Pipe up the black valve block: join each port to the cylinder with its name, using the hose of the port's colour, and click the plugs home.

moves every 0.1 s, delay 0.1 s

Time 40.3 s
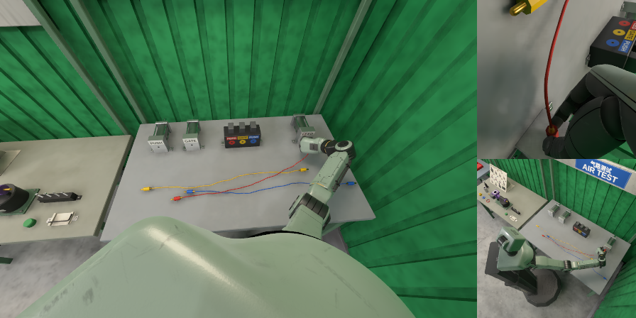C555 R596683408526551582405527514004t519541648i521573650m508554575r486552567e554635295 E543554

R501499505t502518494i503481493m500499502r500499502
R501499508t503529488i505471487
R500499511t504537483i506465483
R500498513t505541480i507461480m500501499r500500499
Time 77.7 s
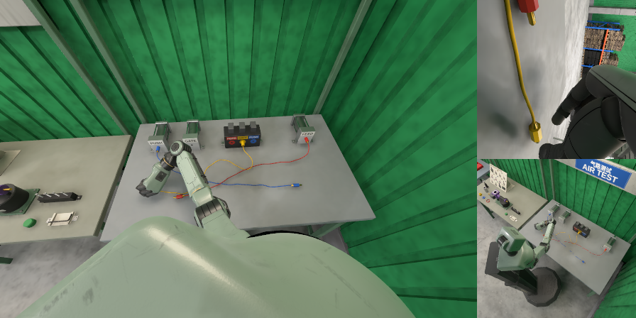C555 R390687344418557508490500401017t520530649i520582650m508552589r487549579e478644295 E543554

hold
hold
R502507500500499500500t500502500i500497500
R503514500t499504500i500495500
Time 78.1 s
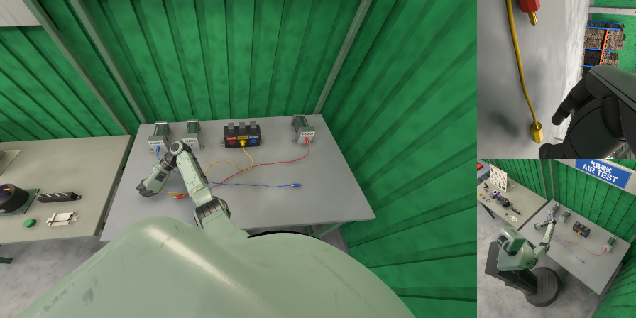C555 R390687344418557508490500401017t520530649i520582650m508552589r487549579e477643295 E543554

R502514501i500494500
R501511500t500504500i501494500
R501506500t500504500i501494500
Rt500504500i500494500
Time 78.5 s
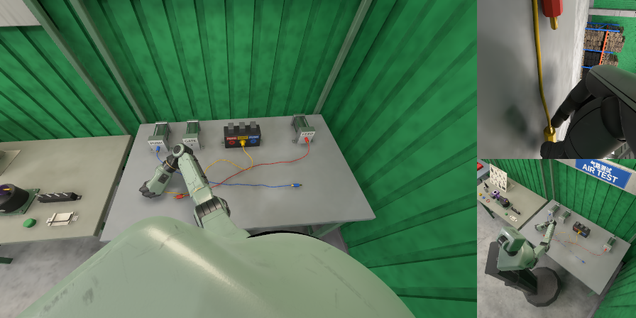C555 R391693344418557508491500400010t519535649i521575650m508552590r487549579e478643296 E543554

R500501500t500504500i501494500
Rt500504500i501493499
Rt501500500i500496499
Rt501506498i502491497m500500499r500500499
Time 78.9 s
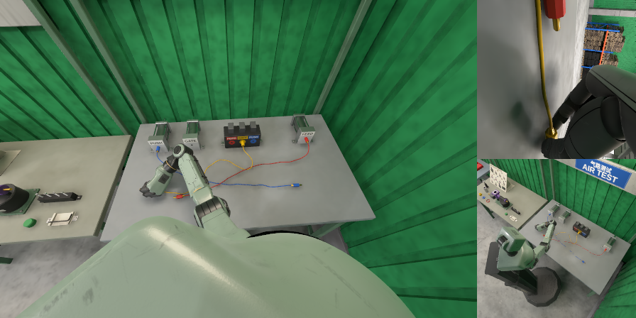C555 R391693344418557508491500400005t519538649i521572651m508552590r487549579e477643296 E543554

Rt501512496i502485495m500499496r500500496
Rt501517495i503482494
Rm500500496r500500496
Ri503482494m500500496r500500497
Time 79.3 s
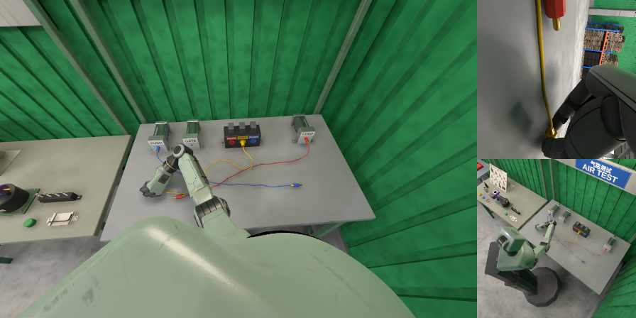C555 R391693344418557508491500400002t519539648i521570651m508552586r487549576e477643296 E543554

R500500500m500500496r500500497
R501492500m500500496r500501497
R502482501500503500500t502513496i503485495m500500496r500501497
R508475505500509500500t501508498i501490497m500500496r500501497
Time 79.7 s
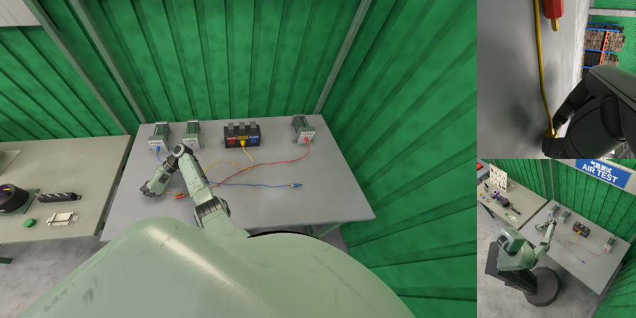C555 R391690344418557508490500401003t519539648i521570651m508552581r487549572e479644294 E543554

R515473508500514500500i501491497m500500496r500501497
R523477513500519500500t501510497i501489496m500501497r500501497
R530483518500524501500t501513497i502487496r500501498
R533489521500527501500t502515496i503485495m500502499r500501499
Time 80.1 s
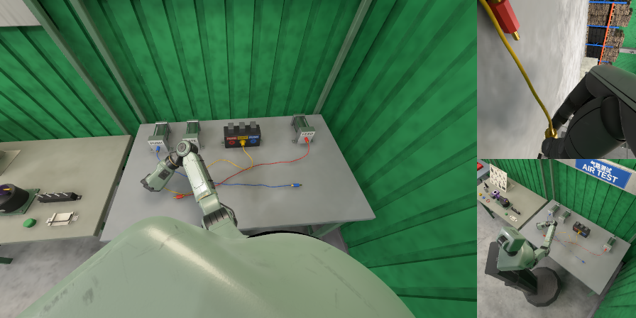C555 R399680350423558528466500406004t519538648i521570650m508553577r487551568e488653285 E543554

R533494521500529501500t502517495i503484494
R532496521501529501500i503483494
R531497521501530500500
R531497521500530500500
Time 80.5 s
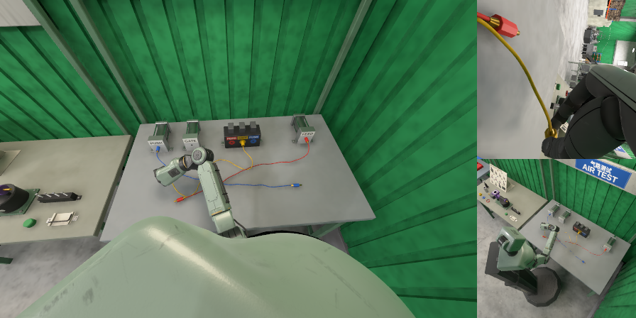C555 R414677360442558557430500429004t519539649i522570650m508554576r487551568e496659271 E543554

R531497522500530500500
R531497525501529500500
R530496528501529500500
R525497531501525500500
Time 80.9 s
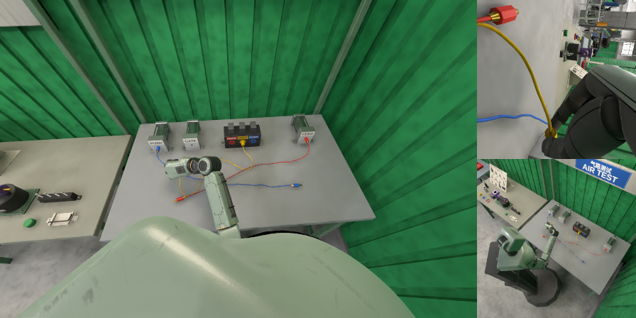C555 R429676371472558576406500466004t519539649i522570650m508554576r487551568e500662262 E543554

R518498532501520500500
R511499529501514500500
R504499523501508500500
R501500516501504499500
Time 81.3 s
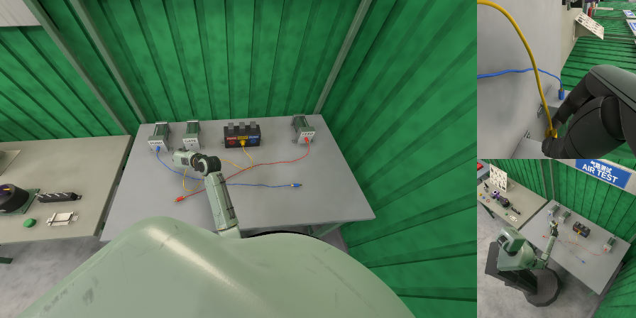C555 R437675384493557581400499491004t519539649i522570650m508554576r487551568e498661266 E543554

R499500510t503515495i502484494
R499500505t502510497i501489497m500500499
R500500501500500500500t502507498i501493498
hold
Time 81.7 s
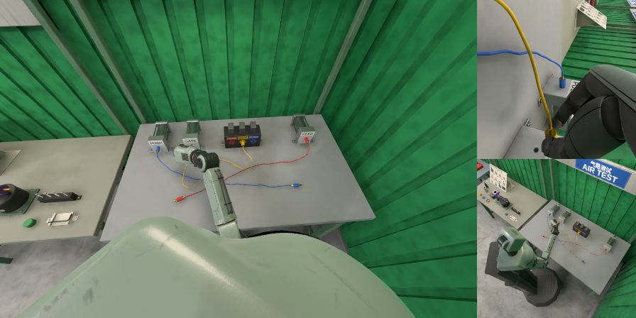C555 R437675388495557582400500494004t520539648i521570651m508554576r487551568e498661268 E543554

hold
R500505503500499500500m500500501
R499511506499498500500
R499514507
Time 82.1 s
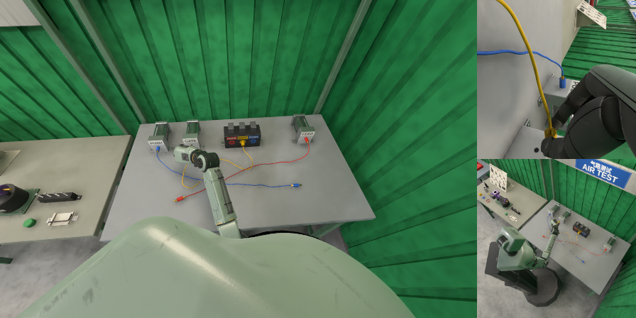C555 R437677389494557582400500493005t520539648i522571651m509554576r487551568e498660269 E543554

R499513507499499500500
R500510507499499500500
R500506506
R500504506500499500500
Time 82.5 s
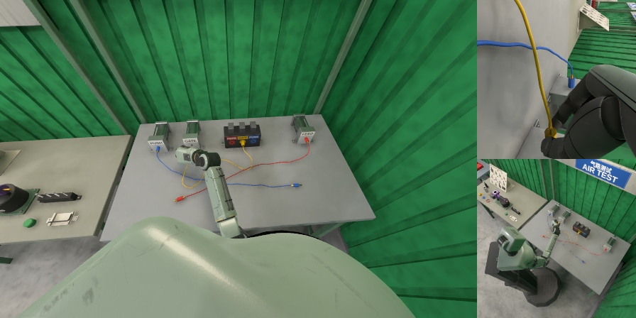C555 R437682392493559581400500491005t520539648i522571651m509554576r487551568e497659272 E543554

R499501506
R499500506
R500500506
R500500506
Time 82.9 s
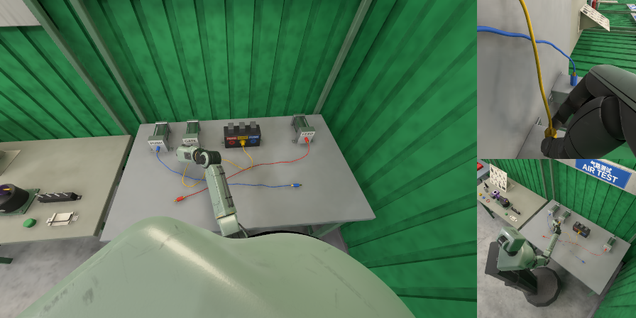C555 R436682395492558581400500490005t520539648i522571651m509554576r487551568e497658274 E543554

R500500505
hold
hold
R500499505t500511497i501488496m500499501r500500501
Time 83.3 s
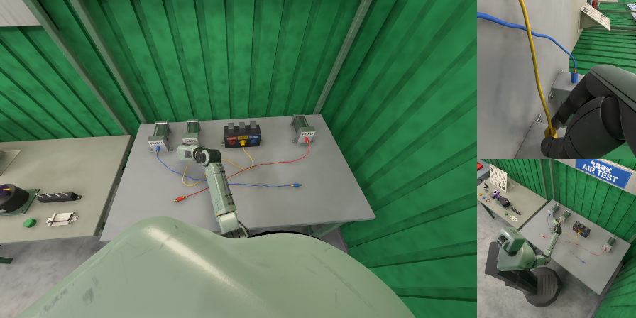C555 R437683396492559581400500490005t521539648i522571651m509554576r487551568e496658275 E543554

R501500509t501522493i503477491m500499502r500499502
R502500511t503535485i507465483
R502500511t505543479i509458476m499500500r499500500
R502499512t505546476i510454472m500500499r500501499
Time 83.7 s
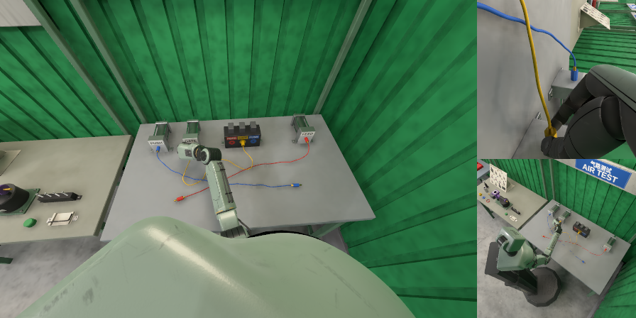C554 R437683399492559580401500490002t521540648i521570650m509553578r487551569e496657278 E543554

R503499515
R503500516i510453471m500500499
R502501515r500500499
R502500514
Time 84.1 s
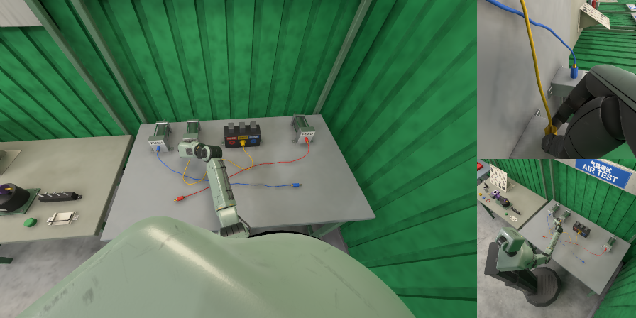C554 R437682401491559580401500489001t522542647i522571650m508554577r487552568e496656281 E543554

hold
hold
R502501508
R502501503
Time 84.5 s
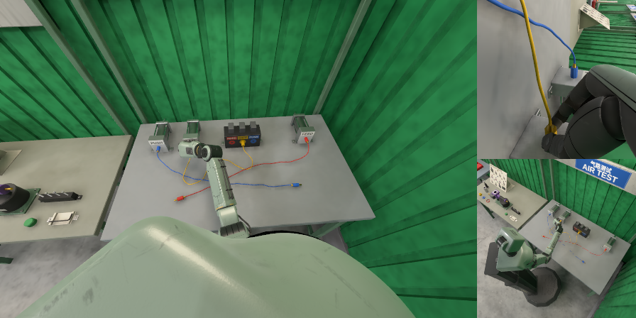C554 R437682401491559580401500489001t522543647i522572650m508554576r486551567e496656281 E543554

R502501500
R502501498
R502500498
hold
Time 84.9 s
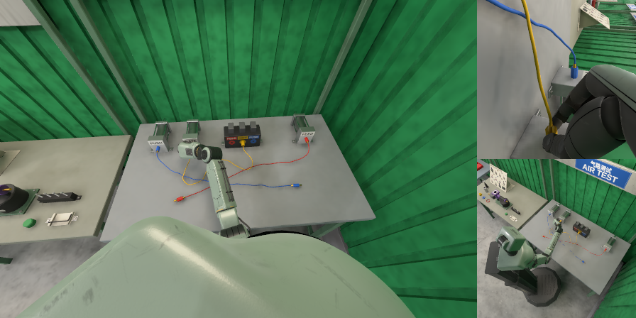C555 R437682399491559581401500490001t520543647i521572650m508554576r486551567e496657278 E543554

hold
R502500498t503523491i505473489
R501500497t500501500i500499500
Rt500499500i499501500
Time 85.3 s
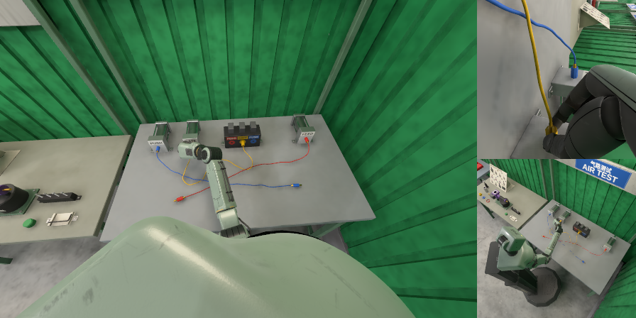C555 R437682399492558581401500490001t520543647i526572651m508554576r486551567e496657277 E543554

R499501496i495501499
Rt501500499i498500499
Rt501500499
Rt501496500i499504500m500500501r500500501
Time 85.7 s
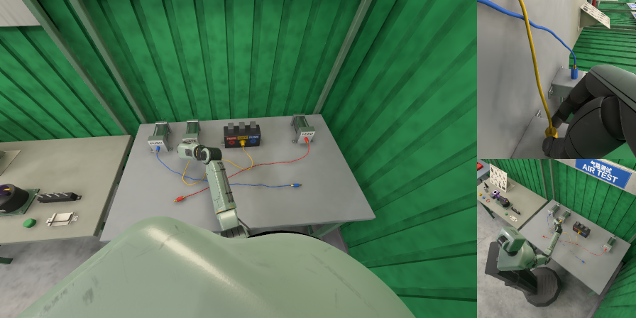C555 R437682399492558581400500490005t519540647i521574650m508554576r486551567e496657277 E543554

Rt501491501i499508500m500499506r500498505
Rt501489501m500499505r500497508
Rt499494501i499504500m500499509r500497508
R500498498t499499501i499500500r500499507
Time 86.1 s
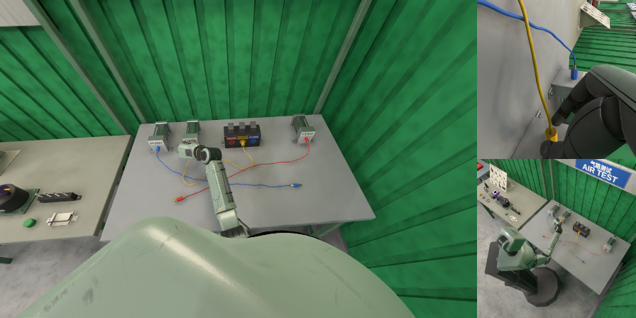C555 R437682399492559581400500490017t520531648i520582650m508552581r486549574e496657277 E543554

R501491492t499498501i499502500m500500506
R500483485t500496500i500504499r500500503
R496474477500498500500m500500503
R490471471500495500500i500503500
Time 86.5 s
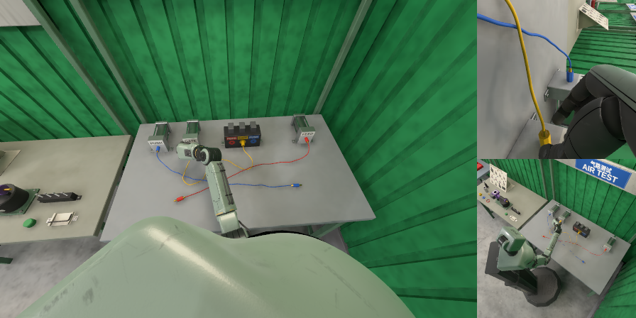C555 R437677394492558581401500490021t519528649i520584650m508552588r486548579e497659273 E543554

R481483465500489500500m500500501
R475496461500483500500
R485502456500478500500
R499503452500474500500
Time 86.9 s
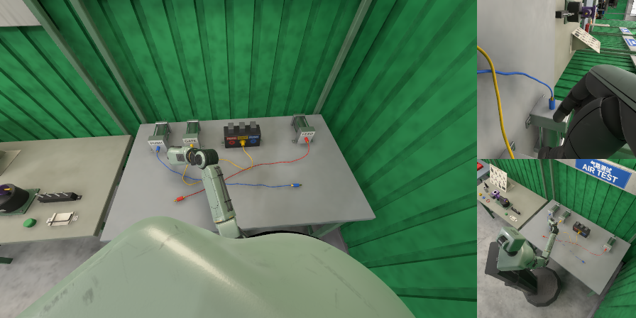C555 R428671377476558578404500471024t519526648i520587650m508552590r486548580e498661267 E543554

R508503452500471501500
R510503456500469501500
R511504459499468500500
R510505461499468500500
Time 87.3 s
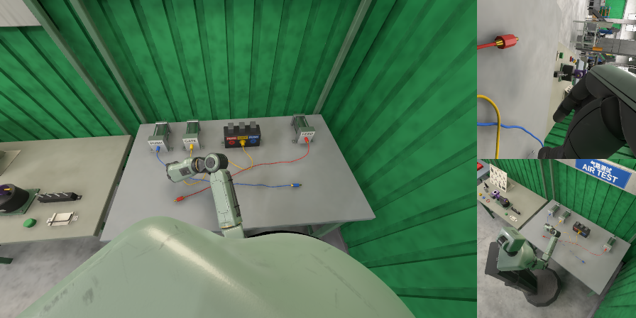C555 R429672356445557561426500433024t519526649i520587650m508552589r486548580e501662266 E543554

R510508461499468500500
R509512463499469500500
R508518469499473500500
R506522476499479500500
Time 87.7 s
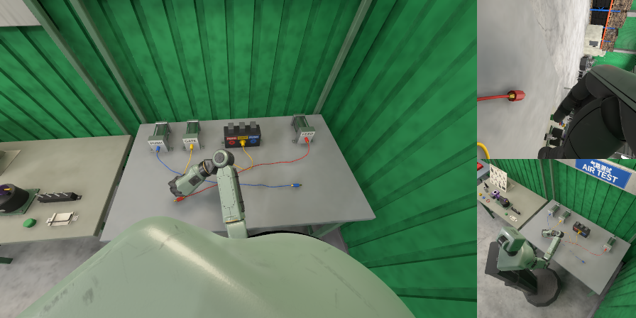C555 R432676338424557531463500407024t519526649i520587650m508552589r486548580e501660270 E543554

R503523486499487499500
R501521494499494499500
R500514498
R500508499
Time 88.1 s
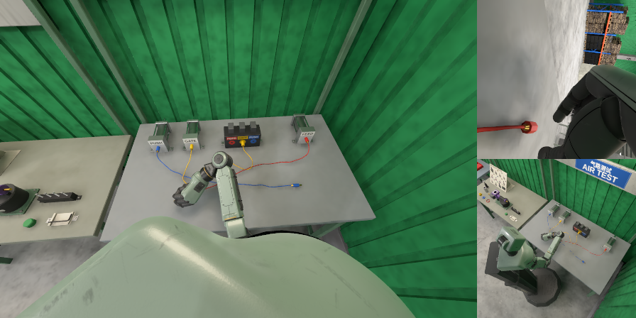C555 R433685332420557517479499402024t519526649i520587650m508552589r486548580e501660270 E543554

hold
hold
R500501500i500499500
R500507501501500500500t500504500i500495500
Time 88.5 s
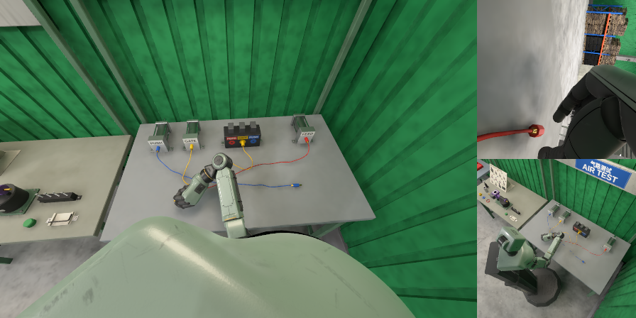C555 R433687332420558517479499402024t519526649i520587650m508552589r486548580e501660270 E543554

R500514501t500505500i500494500
R500515501i500494500
R501511501t500504500i501494500
R501506500t500503500i501494500
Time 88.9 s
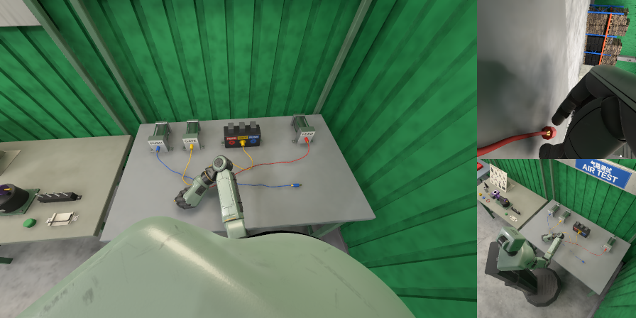C555 R433693333420557517479500402016t520531649i520580650m508552589r486548580e501660270 E543554

Rt500503500i501494500
Rt500504500i501493500
Rt500504500i501492499
Rt500504500i501492499
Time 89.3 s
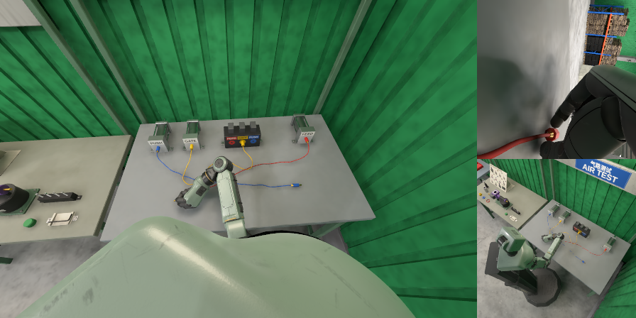C555 R434693333420557517479500402009t520535649i521575651m508552590r486548580e501660270 E543554

Rt500499500i501492499
Rt500503499i501493498
Rt500510497i502488496m500500497r500501497
Rt501517495i503484494m500499496r500500496
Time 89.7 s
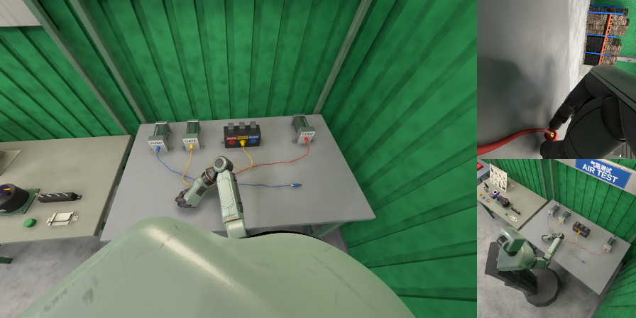C555 R434693333420557517479500402006t520536648i521572650m508552589r486548579e501660270 E543554

Rt501516495
Ri503484494m500500496r500500497
Rt501513496m500500496r500500497
Rt501513497m500500496r500500497
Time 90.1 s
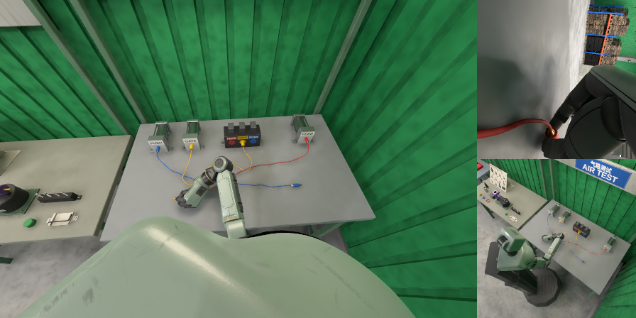C555 R434693333420557517479500402003t520539647i521572650m508552584r486549574e501660270 E543554

Rm500500496r500501497
R500500500m500500496r500501497
R500491501500501500500
R502481502500504500500m500501497r500501497
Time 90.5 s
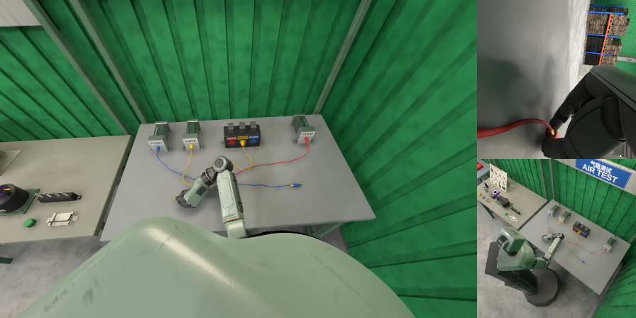C555 R434691333420557518478500402003t520539648i522571650m508552579r486549571e501660269 E543554

R509474506500511500500t500508498i501488497r500501497
R516473510500518500500t500507498i501490497m500501498
R524478517501524500500t501509498i502488497m500501498r500502498
R530485522501528500500t501510497i502487495
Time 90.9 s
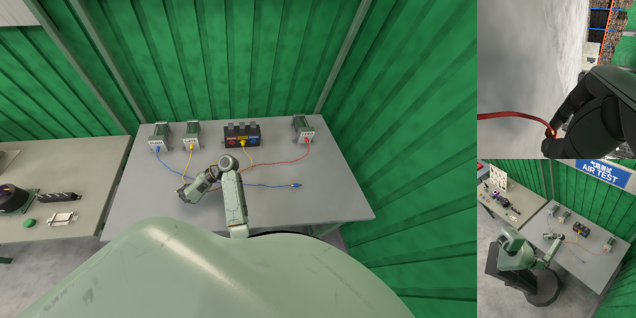C555 R441681338427558537455501411005t520538648i521571650m508553577r486551568e504662263 E543554

R532492525500530501500t501512497i502485495m500501499
R531496526500531501500t501514496i503484494
R531497526501531500500
R531497526501531500500t501515496i503484495
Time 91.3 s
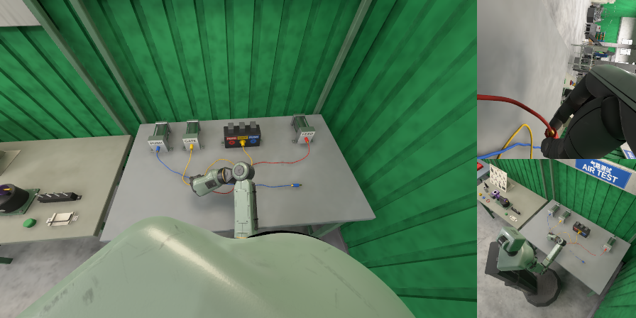C555 R455678351451558566420500440005t520538648i522571650m508554576r486552567e507664251 E543554

R532497528501531500500
R533498529500530500500
R535498532500528500500
R538497535501527500500
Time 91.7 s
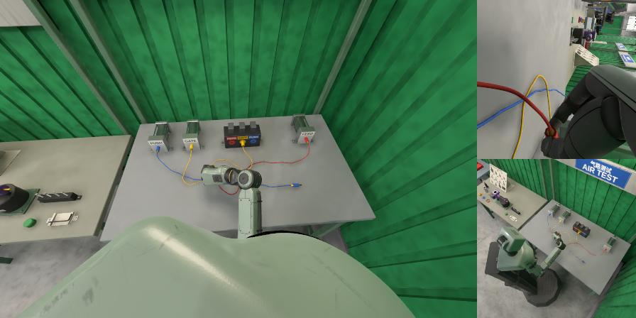C555 R472677364484558580402500480004t521539648i522571651m508554576r486552567e507665245 E543554

R540496538501523500500
R538497540501519499500
R531498541501514499500
R522499538500508500500
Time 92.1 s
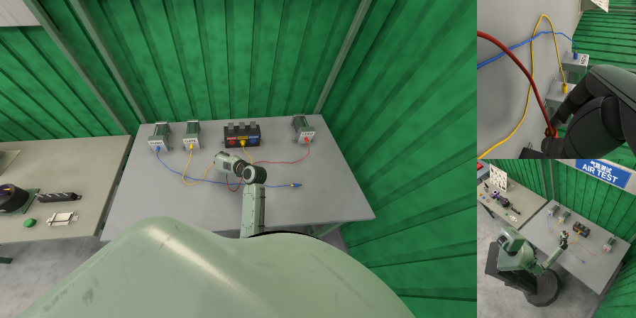C555 R489675381507557582400500509004t521539648i522571651m508554576r486552567e508664253 E543554

R512499531500504500500
R505499524
R501500515
R499500508t501511497i502485495
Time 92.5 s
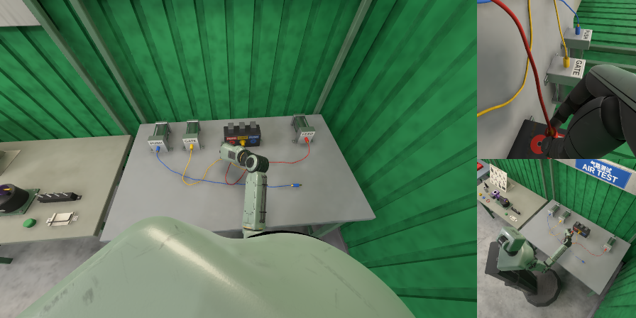C555 R492675392510557581401500512004t521539648i522571651m508554576r486552567e509662262 E543554

R499500503t501506499i501490497
R500500501t500505499i500492497
hold
hold
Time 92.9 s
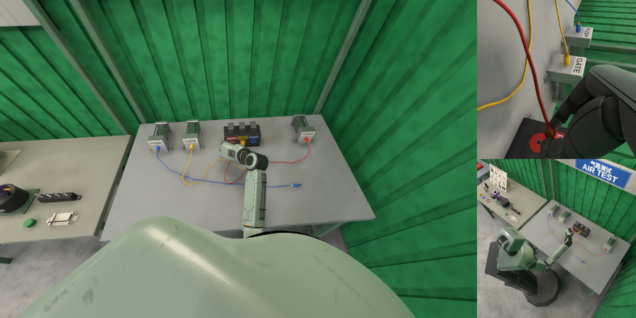C555 R492675393510557581401500512006t521538649i521571650m508554576r486552567e509662263 E543554

Ri501492498
R500501500
R499506503500501500500
R498511506500502500500
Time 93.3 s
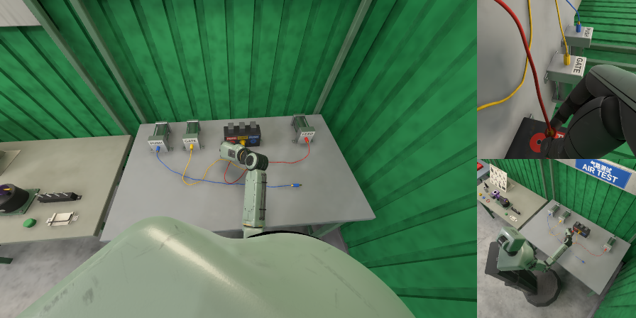C555 R492676393510557581401500513005t521538649i521571651m508554576r486552567e509662264 E543554

R498513507500502500500
R499513506499502500500
R499510506499502500500
R498507506
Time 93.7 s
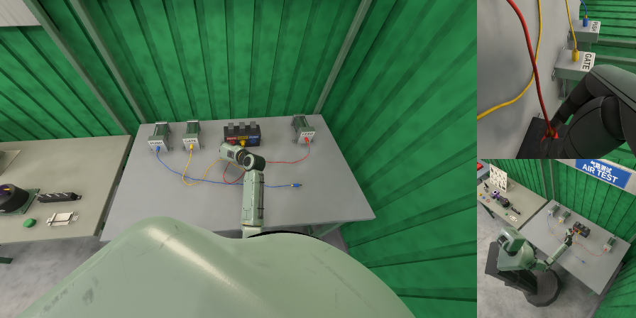C555 R492682396513558580401500516005t521538649i521571651m508554576r486552567e509662264 E543554

R499504506
R500501506
R500500506
R499500505
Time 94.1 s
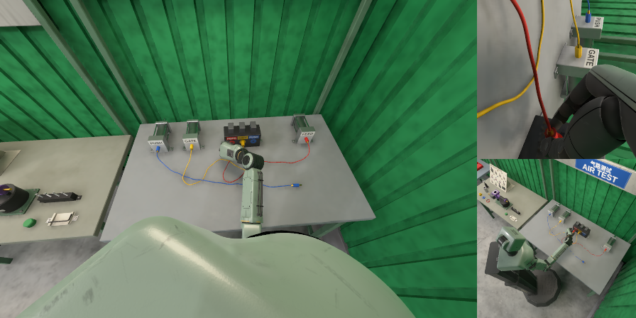C555 R491683399513558580401500516005t521538649i521571651m508554576r486552567e509661267 E543554

R499500505
R500499505
R500499504
Rt500507498
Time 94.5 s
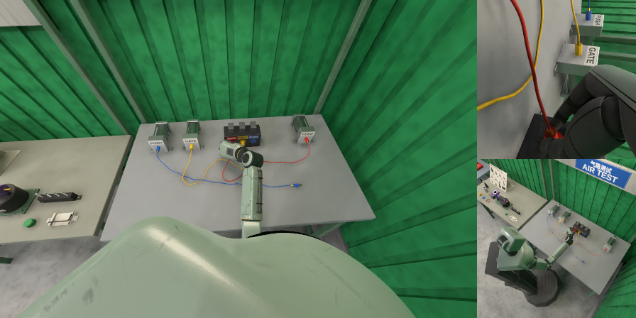C555 R491682401513558580401500516005t521538649i521571650m508554576r486552567e509661269 E543554

Rt500509497i502490497
R501501501t500511497i502488496
Rt501516495i503483494m500500501r500499501
R501500504t502530488i505470486m500499502r500499502
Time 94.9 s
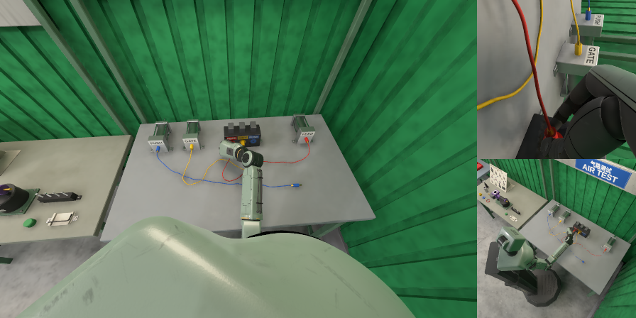C555 R491683401513558580401500516005t520538648i522570650m508554576r486552567e509661269 E543554

R502500508t505545478i509456475
R502500511t506546476i509455473
R502499513501501500500m500501499r500500499
R503499513i509454472
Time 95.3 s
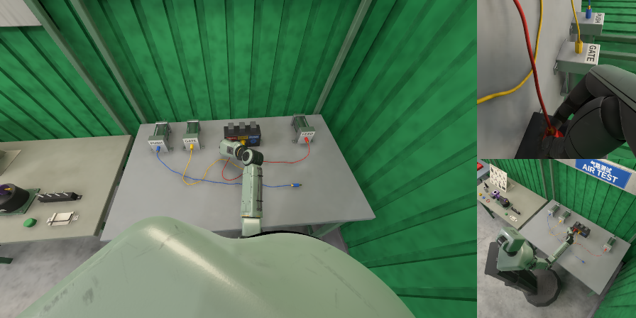C554 R491683403513559580401500516002t521541647i522570650m508553577r486551569e509660272 E543554

R503499516
R504499518t505544477r500501499
R504499519
hold
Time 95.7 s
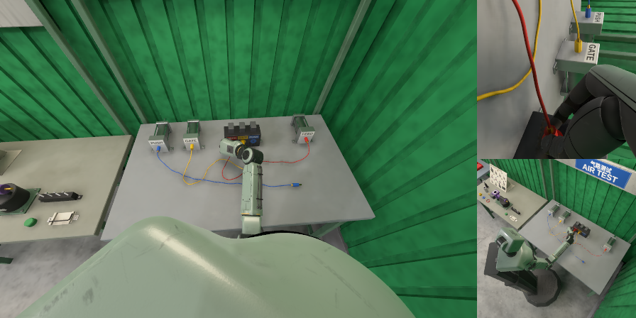C554 R491682405513559580401500516002t521540647i523570650m508554576r486552567e509660274 E543554

R504500517
hold
hold
R504500509
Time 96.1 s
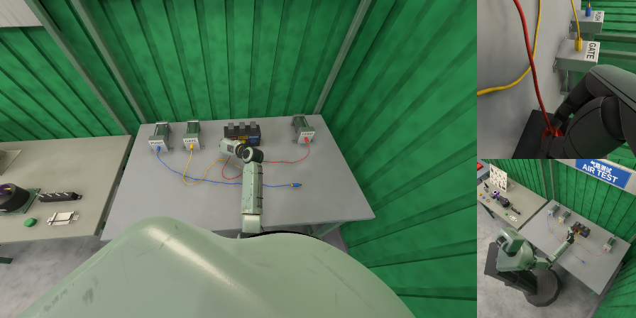C554 R491683406512559580401500515003t521540648i523569649m508554576r486552567e509659275 E543554

R504500503
R504500500
R504500498
R504500498
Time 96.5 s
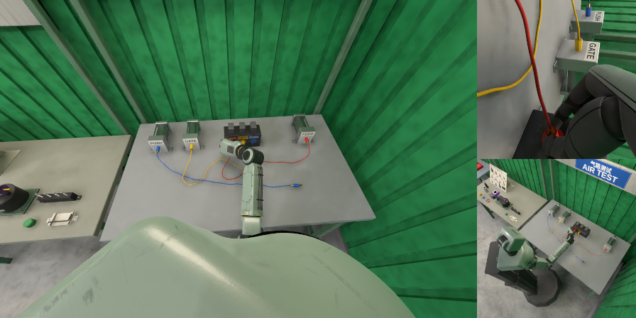C555 R491683404513558580401500516002t518541647i522571650m508554576r486552567e510660271 E543554

R503500498500501499500
hold
hold
Rt507533486i507462481
R502499498t502512497i502486496
